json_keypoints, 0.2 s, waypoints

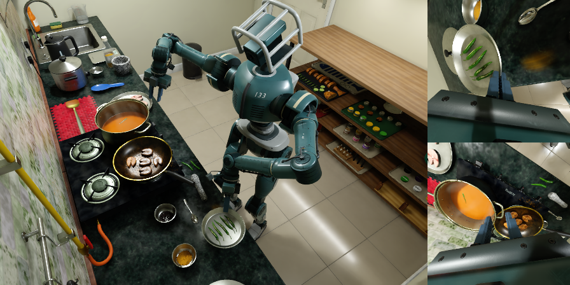R 384 -329 1206, 25 -9 -96, -41 89 -19, 30. L 459 204 967, 46 31 -83, -67 -49 -56, 4. Base. Camera 920 595 1992, -49 -49 -72, -71 70 0
{"right": {"points": [353.6, -318.3, 1321.9, 394.3, -351.0, 1211.0, 374.0, -306.4, 1201.7]}, "left": {"points": [403.3, 167.3, 1066.9, 451.0, 198.7, 960.7, 466.8, 210.2, 973.9]}, "base": [0.0, 0.0, 0.000]}

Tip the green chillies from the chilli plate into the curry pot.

{"right": {"points": [353.6, -318.6, 1322.2, 394.3, -351.4, 1211.3, 374.1, -306.7, 1201.9]}, "left": {"points": [402.3, 166.3, 1101.7, 451.2, 199.1, 996.6, 464.9, 208.9, 1008.0]}, "base": [0.0, -0.1, 0.000]}
